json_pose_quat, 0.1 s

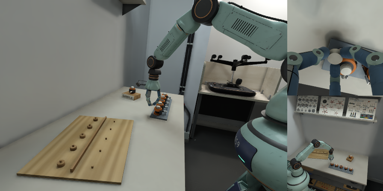R 493 -296 95, -1 1 -100, -21 -98 -1, 21, tips 0 -19 146, 16 8 145, -17 10 146. Base. Camera 341 527 391, 23 -93 -29, -96 -26 9
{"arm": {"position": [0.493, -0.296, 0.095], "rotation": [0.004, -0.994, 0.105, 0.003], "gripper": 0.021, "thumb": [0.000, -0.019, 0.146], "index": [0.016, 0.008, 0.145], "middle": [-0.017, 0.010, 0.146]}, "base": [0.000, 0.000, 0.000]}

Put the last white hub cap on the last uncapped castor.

{"arm": {"position": [0.483, -0.347, 0.099], "rotation": [0.002, -0.992, 0.126, 0.002], "gripper": 0.007, "thumb": [0.000, -0.014, 0.144], "index": [0.009, 0.006, 0.143], "middle": [-0.009, 0.006, 0.143]}}
